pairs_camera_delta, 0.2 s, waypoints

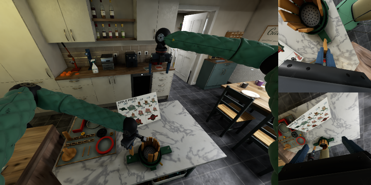R 134 -142 657, 0 83 56, 99 -6 8, 110. L -53 346 613, 0 83 56, -55 47 -69, 9. Base. Camera 824, 0 -83 -56

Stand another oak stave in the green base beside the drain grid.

R: position x=+0 y=+0 z=+0 | L: position x=+59 y=+4 z=-10 rotation rx=-0.1 ry=+4.4 rz=+2.4 grip=-9 | base forward=+0 left=+0 turn_left=+0.0
